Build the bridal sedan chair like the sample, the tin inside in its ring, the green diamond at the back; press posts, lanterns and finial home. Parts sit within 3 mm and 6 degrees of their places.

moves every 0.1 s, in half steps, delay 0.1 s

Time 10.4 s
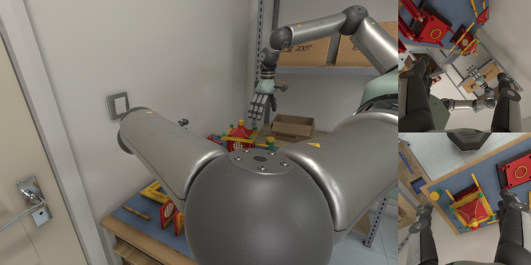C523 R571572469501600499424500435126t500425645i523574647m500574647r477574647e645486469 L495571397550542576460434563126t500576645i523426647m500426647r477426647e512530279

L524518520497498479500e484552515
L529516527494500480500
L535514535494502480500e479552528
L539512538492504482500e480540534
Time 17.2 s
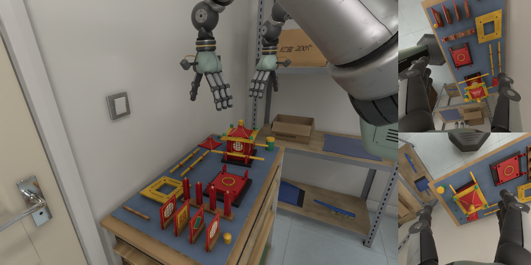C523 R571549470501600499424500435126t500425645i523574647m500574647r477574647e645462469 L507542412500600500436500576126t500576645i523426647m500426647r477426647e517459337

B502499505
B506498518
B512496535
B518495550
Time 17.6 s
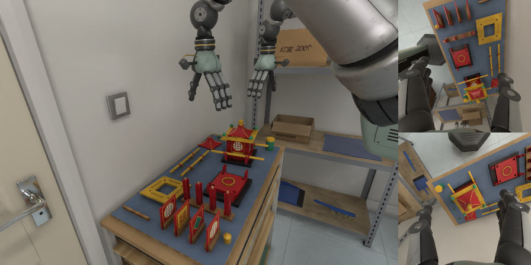C523 R567549469501600500426500433126t500425645i523574647m500574647r477574647e643462470 L505541409500600500433500574126t500576645i523426647m500426647r477426647e517459336

B522494561
B524493566
B523493564
B521494559
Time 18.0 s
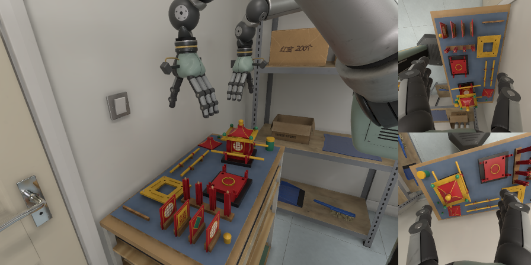C523 R542549463501600500440500420126t500425645i523574647m500574647r477574647e619462478 L492542393500600500420500560126t500576645i523426647m500426647r477426647e518459324

B517495548
B511497532
B505499515
hold
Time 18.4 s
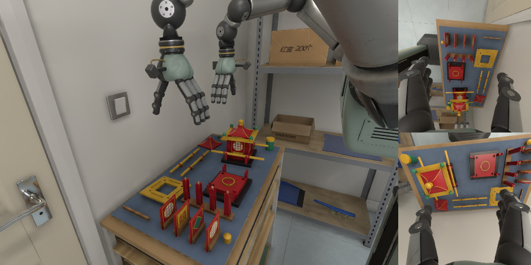C523 R527549457501600500450501413126t500425645i523574647m500574647r477574647e598462481 L486541381500600500414500550126t500576645i523426647m500426647r477426647e521459313

hold
hold
hold
hold
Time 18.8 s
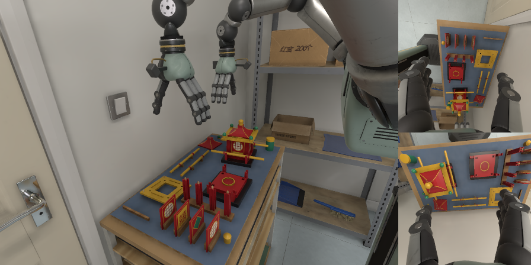C523 R527549456501600500450500413126t500425645i523574647m500574647r477574647e597462481 L487541380500600500413500550126t500576645i523426647m500426647r477426647e521459313

hold
hold
hold
R500504502t500501500i500499500m500499500r500499500 Lt500499500i500501500m500501500r500501500
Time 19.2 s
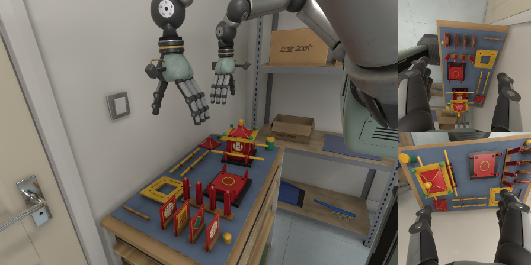C523 R526549456501600500450500413126t500425645i523574647m500574647r477574647e597462481 L486541380500600500413500550126t500576645i523426647m500426647r477426647e521459313

R493512505t500504500i500496500m500496500r500496500 Lt500495500i500505500m500505500r500505500
R484520509500498500500t500508500i500492500m500492500r500492500 Lt500492500i500508500m500508500r500508500
R477526511500496500500t500510500i500490500m500490500r500490500 Lt500490500i500510500m500510500r500510500
R473534512502490502500t500510500i500490500m500490500r500490500 L502500500t500490500i500510500m500510500r500510500
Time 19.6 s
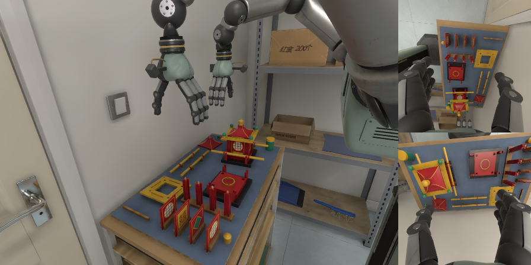C523 R524552457501600500451500413119t500430645i523567647m500567647r477567647e595464481 L486541380500600500413500550119t500570645i523433647m500433647r477433647e521459313

R468540513502482502500t500508499i500490499m500490499r500490499 Lt500491500i500510500m500510500r500510500
R468546515502472502500t500507499i500490499m500490499r500490499 Lt500493500i500510500m500510500r500510500
R468546515503464505500t500506500i500489500m500489500r500489500 Lt500494500i500511500m500511500r500511500
R468544513503460505500t500507500i500489500m500489500r500489500 Lt500494500i500511500m500511500r500511500
